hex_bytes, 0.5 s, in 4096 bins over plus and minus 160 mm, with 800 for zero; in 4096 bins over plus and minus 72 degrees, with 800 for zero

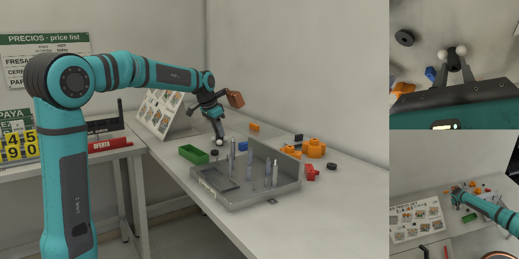R 91 389 1116, 31 94 15, -41 0 91, 31. Camera 446, -1 32 95, 100 3 0

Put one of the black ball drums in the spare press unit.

74F7A65DE800800800FFF
